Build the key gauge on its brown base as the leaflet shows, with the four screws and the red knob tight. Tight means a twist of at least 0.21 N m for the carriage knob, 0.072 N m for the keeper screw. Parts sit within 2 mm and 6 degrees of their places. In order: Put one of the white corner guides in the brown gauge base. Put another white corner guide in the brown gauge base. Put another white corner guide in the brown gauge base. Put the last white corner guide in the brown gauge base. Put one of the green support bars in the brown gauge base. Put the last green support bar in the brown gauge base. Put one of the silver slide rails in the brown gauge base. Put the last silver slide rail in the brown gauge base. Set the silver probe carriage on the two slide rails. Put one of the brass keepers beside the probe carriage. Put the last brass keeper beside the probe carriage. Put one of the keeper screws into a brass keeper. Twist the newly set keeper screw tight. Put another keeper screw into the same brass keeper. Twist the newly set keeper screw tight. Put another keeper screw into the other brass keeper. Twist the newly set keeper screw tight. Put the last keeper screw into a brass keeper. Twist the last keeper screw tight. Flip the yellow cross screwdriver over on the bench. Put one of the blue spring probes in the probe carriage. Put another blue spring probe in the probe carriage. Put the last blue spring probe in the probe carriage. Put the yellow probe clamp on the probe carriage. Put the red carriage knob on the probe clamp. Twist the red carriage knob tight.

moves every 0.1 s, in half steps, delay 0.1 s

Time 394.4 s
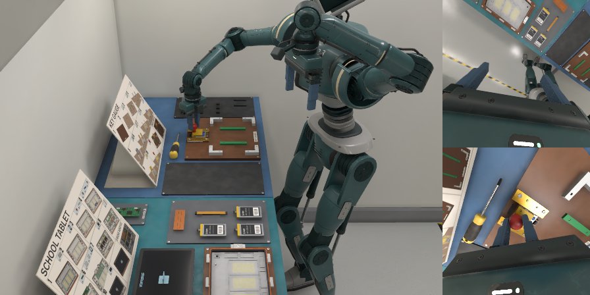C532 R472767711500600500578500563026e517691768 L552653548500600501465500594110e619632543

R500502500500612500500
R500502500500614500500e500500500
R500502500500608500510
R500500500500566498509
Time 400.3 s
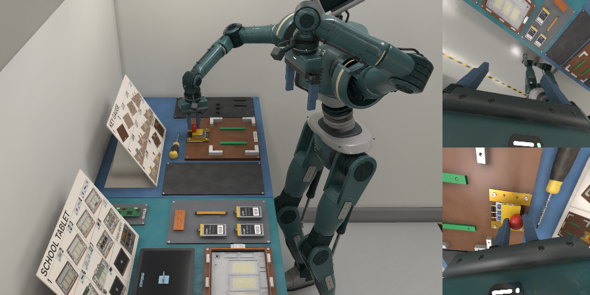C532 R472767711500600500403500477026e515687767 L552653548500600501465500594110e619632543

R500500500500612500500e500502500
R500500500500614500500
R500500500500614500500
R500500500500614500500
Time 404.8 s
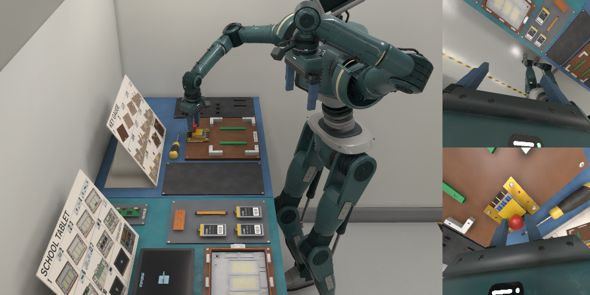C532 R472767711500600500454500411035e515687767 L552653548500600501465500594110e619632543

R500500500498388500500
R500500500500386500500
R500500500500386500500
R500500500500394500500
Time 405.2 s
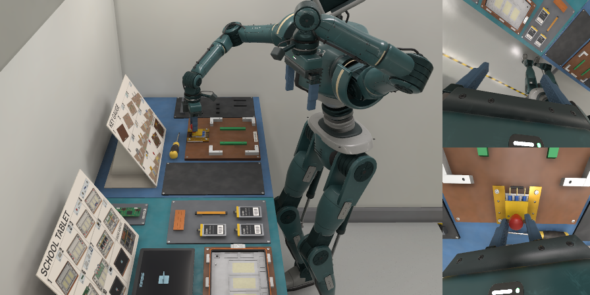C532 R472767711500600500533500406035e514686767 L552653548500600501465500594110e619632543

R500500500500432500500e496492498
R500500500500474500500
hold
R500500500500500500465
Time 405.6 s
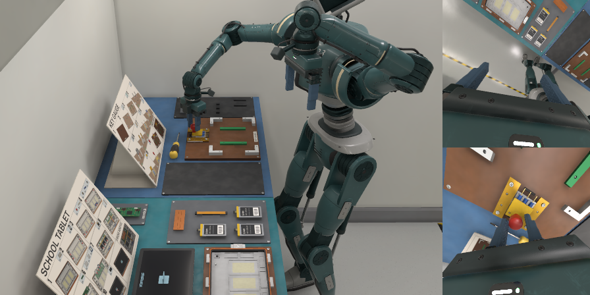C532 R472767711500600500568500427035e514685767 L552653548500600501465500594110e619632543

hold
hold
hold
hold
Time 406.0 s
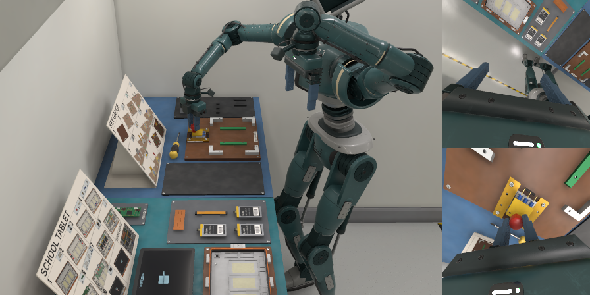C532 R472767711500600500568500427026e514685767 L552653548500600501465500594110e619632543

hold
R500500500500546500500
R500500500500592500500
R500500500500614500500
R500500500500614500500
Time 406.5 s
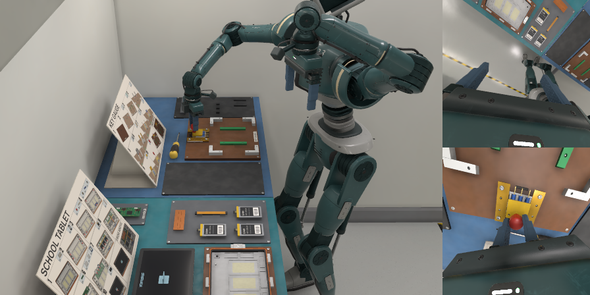C532 R472767711500600500532500405026e514685767 L552653548500600501465500594110e619632543

R500500500500612500500e500500500
R500500500500614500500
R500500500500614500500
R500500500500614500500
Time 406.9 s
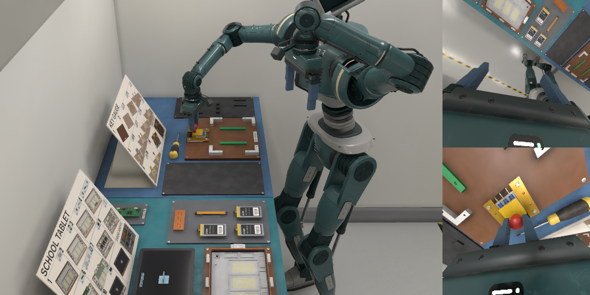C532 R472767711500600500451500413026e515686767 L552653548500600501465500594110e619632543

R500500500500612500500
R500500500500614500500
R500500500502612500500e498500498
R500500500502612500500
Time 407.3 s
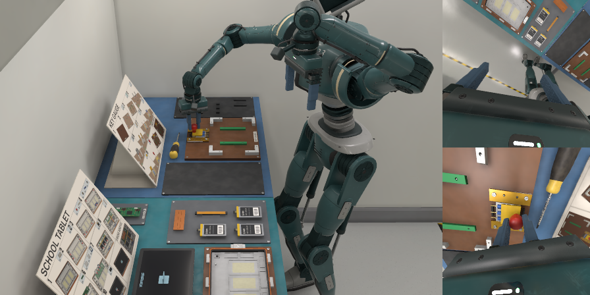C532 R472767712500600500403500477026e515688768 L552653548500600501465500594110e619632543

R500500500500612500500
R500500500500614500500
R500500500500614500500
R500500498500614500500
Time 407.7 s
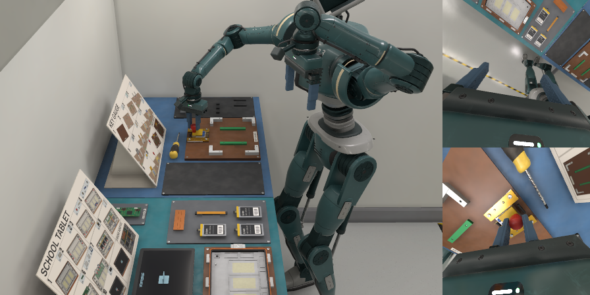C532 R472767712500600500417500556026e516689768 L552653548500600501465500594110e619632543

R500500498500612500500e500500500
R500500500500614500500
R500500500500614500500
R500500500500614500500
